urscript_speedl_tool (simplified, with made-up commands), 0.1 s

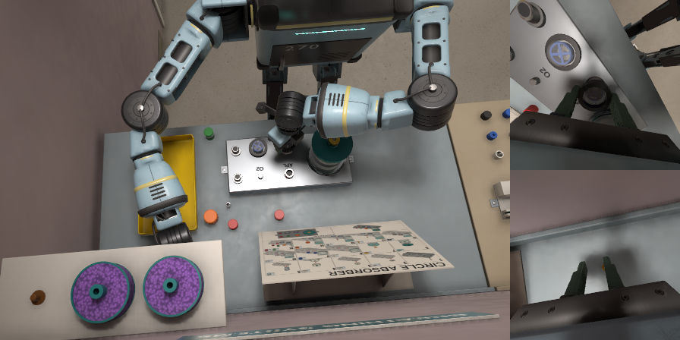R -193 1079 29, 6 91 -42, -99 1 -12, 31. L 67 1047 423, 0 100 0, 72 -1 70, 54. Base. Camera 1133, -2 95 31, 100 2 0

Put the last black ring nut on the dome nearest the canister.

right: speedl(in_tool([0.000, 0.000, 0.000, 0.00, 0.00, 0.00]), a=5)
right: rq_move(184)
left: speedl(in_tool([-0.002, 0.004, 0.022, 0.00, 0.00, 0.00]), a=5)
left: rq_move(144)
set_base([0.000, 0.000, 0.00])
